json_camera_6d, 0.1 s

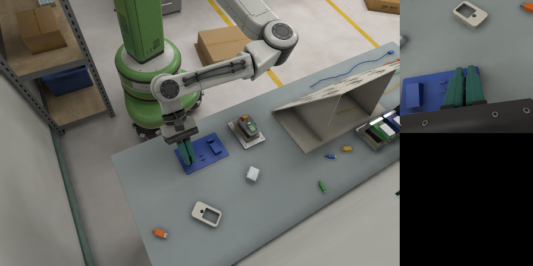R -32 80 720, 29 91 28, -88 37 -29, 8. Camera 1499, 7 -52 -85
{"arm": {"position": [-0.032, 0.080, 0.720], "rotation": [0.373, 0.165, -0.913, -0.881, 0.371, -0.293], "gripper": 0.008}}

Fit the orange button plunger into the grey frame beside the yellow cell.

{"arm": {"position": [-0.031, 0.077, 0.715], "rotation": [0.374, 0.165, -0.913, -0.881, 0.371, -0.293], "gripper": 0.005}}
